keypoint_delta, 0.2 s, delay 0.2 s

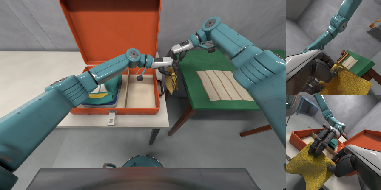R 164 344 458, -19 98 -4, -98 -19 0, 2, tips 18 41 123, 21 60 126, 3 56 125. L 157 345 382, 63 78 5, -78 63 1, 3, tips 15 -42 122, 22 -60 126, 3 -60 126. Base. Head 0 54. Camera 491, 0 81 58, 100 0 0

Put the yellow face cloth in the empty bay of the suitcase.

R487508498505500499513503499t503537478i499470485m502488493 L492509498503497500496502500t506466479i497529486m502516491 B500500500 E499500
